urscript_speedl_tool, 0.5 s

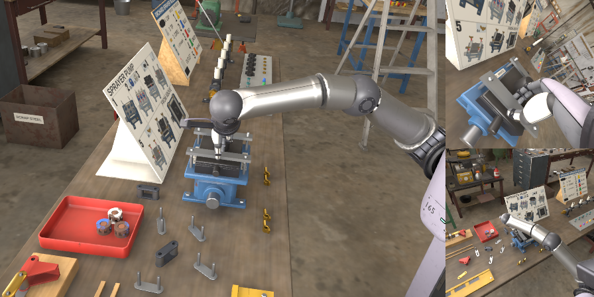R 33 521 832, 0 100 2, 10 -2 100, 19, tips 12 23 104, 19 55 105, 5 55 105, -8 37 47. Base. Camera 677, 4 52 85, 100 -8 0

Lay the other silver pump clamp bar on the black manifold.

speedl(in_tool([0.000, -0.001, 0.006, 0.00, 0.00, 0.00]), a=5)
rq_move(171)
set_thumb([-0.002, -0.035, 0.008])
set_index([0.002, 0.020, 0.004])
set_middle([0.001, 0.022, 0.006])
set_ring([0.000, 0.000, 0.000])
set_base([0.000, 0.000, 0.000])
